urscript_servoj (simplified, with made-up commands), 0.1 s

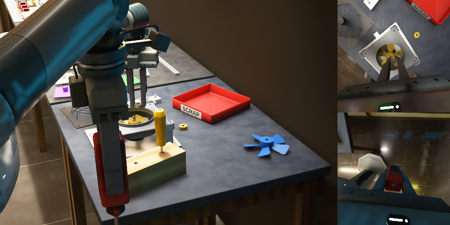R joints 151 63 -111 126 -49 102 -128, 366 -332 357, 1 0 -100, 17 -99 0, 42. L joints 50 85 -39 128 94 -101 122, 398 465 123, 0 0 -100, 98 -18 0, 22. Torso joints 600. Base. Camera 422 -1021 777, 4 91 -42, 100 -6 -3
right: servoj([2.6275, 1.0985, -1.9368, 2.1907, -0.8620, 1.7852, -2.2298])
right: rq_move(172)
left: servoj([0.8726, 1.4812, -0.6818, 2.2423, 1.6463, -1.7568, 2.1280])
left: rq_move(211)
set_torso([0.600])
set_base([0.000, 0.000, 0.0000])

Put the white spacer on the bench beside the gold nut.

right: servoj([2.6282, 1.0972, -1.9361, 2.1881, -0.8605, 1.7867, -2.2306])
right: rq_move(193)
left: servoj([0.9426, 1.3119, -0.6777, 2.1013, 1.5794, -1.8922, 2.1078])
left: rq_move(255)
set_base([0.000, 0.000, -0.0001])
